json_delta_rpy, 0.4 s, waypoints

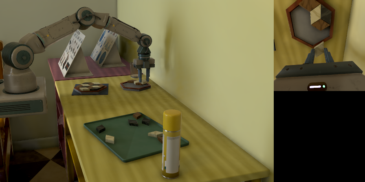R 709 180 65, 0 1 -100, 100 7 0, 32. Base. Camera 182 -1650 592, 24 92 -30, 97 -26 0

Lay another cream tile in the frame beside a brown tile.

{"arm": {"position": {"x": 22.0, "y": 47.9, "z": -11.3}, "rotation": {"roll": -0.1, "pitch": -0.3, "yaw": -4.6}, "grip": 0.20}, "base": {"forward": -0.1, "left": 0.0, "turn_left": -0.1}}
